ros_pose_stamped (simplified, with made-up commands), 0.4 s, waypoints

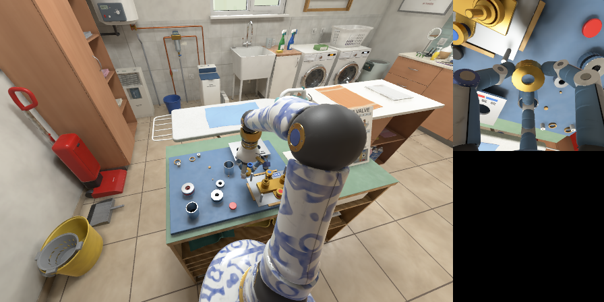R 456 -69 125, 0 0 -100, 7 100 0, 39, tips 0 -28 146, 24 14 146, -23 13 145. Base. Camera 20 130 685, 71 -18 -68, -25 -97 0
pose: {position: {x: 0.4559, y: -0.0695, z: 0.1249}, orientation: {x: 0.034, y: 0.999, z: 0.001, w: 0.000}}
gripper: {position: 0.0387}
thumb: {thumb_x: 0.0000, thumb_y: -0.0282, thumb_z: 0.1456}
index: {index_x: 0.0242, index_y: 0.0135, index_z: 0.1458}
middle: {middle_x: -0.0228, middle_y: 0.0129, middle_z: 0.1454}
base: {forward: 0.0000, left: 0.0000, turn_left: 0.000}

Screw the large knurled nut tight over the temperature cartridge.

pose: {position: {x: 0.4217, y: -0.1375, z: 0.1472}, orientation: {x: -0.312, y: 0.950, z: 0.001, w: -0.002}}
gripper: {position: 0.0237}
thumb: {thumb_x: 0.0000, thumb_y: -0.0200, thumb_z: 0.1430}
index: {index_x: 0.0134, index_y: 0.0071, index_z: 0.1417}
middle: {middle_x: -0.0131, middle_y: 0.0081, middle_z: 0.1413}
base: {forward: 0.0001, left: 0.0000, turn_left: 0.000}
